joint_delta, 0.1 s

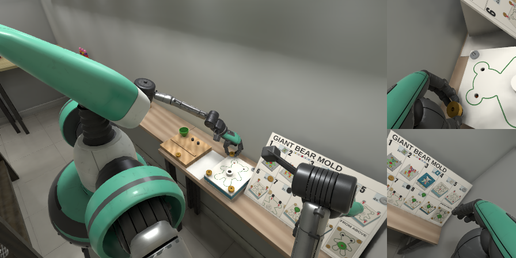R joints 2 66 46 128 78 -106 20, 338 -400 369, 0 0 -100, 100 0 0, 96, tips 15 -12 123, 21 106 124, 4 106 125, -13 107 122, -28 104 102. L joints 86 37 -106 88 68 -37 27, 556 78 69, 0 1 -100, -81 58 1, 20, tips 14 -30 124, 24 -64 125, 6 -65 125, -10 -43 56, -22 -42 51. Torso joints 346. Base. Camera -12 -479 810, 42 68 -60, 83 -55 -3

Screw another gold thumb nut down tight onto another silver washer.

R500501500500500500501500 L475496537431744508109485t500489497i499505499m500505499r500500500l501501501 B500500500
